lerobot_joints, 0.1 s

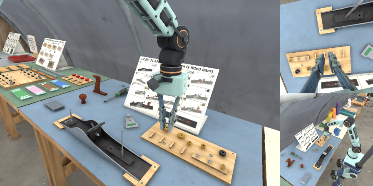R joints -11 29 -24 102 10 51 -23, 509 -85 116, 0 -6 -100, -12 99 -6, 15. Torso joints 310. Base. Camera 99 -257 423, 74 53 -41, 60 -80 4
{"j1.pos": -10.5, "j2.pos": 28.6, "j3.pos": -23.7, "j4.pos": 102.5, "j5.pos": 9.7, "j6.pos": 51.0, "j7.pos": -23.4, "grip.pos": 11, "t1.pos": 310.3, "forward.pos": 0.0, "left.pos": 0.0, "turn_left.pos": 0.0}

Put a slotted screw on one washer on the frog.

{"j1.pos": -2.1, "j2.pos": 33.4, "j3.pos": -21.5, "j4.pos": 96.9, "j5.pos": 12.7, "j6.pos": 51.6, "j7.pos": -32.2, "grip.pos": 11, "t1.pos": 310.3, "forward.pos": 0.1, "left.pos": -0.1, "turn_left.pos": 0.0}
